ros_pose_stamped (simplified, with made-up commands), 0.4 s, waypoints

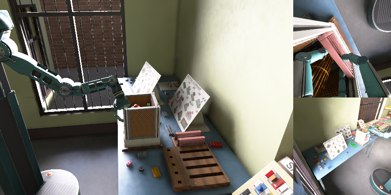R 624 174 901, 7 1 -100, -78 63 -5, 51, tips 0 -47 153, 6 3 150, -41 24 152. Base. Camera 1001 -794 1565, -21 87 -44, 97 23 -1
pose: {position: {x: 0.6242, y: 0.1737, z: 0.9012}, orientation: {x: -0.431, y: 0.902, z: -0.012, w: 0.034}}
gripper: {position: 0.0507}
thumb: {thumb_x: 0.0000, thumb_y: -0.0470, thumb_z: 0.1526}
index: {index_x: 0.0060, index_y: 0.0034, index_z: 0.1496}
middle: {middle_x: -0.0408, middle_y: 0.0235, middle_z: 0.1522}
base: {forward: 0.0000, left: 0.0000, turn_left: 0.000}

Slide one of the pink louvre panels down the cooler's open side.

pose: {position: {x: 0.6240, y: 0.1737, z: 0.8901}, orientation: {x: -0.431, y: 0.902, z: -0.013, w: 0.035}}
gripper: {position: 0.0356}
thumb: {thumb_x: 0.0000, thumb_y: -0.0458, thumb_z: 0.1525}
index: {index_x: -0.0025, index_y: -0.0012, index_z: 0.1442}
middle: {middle_x: -0.0396, middle_y: 0.0229, middle_z: 0.1521}
base: {forward: 0.0001, left: 0.0000, turn_left: 0.000}
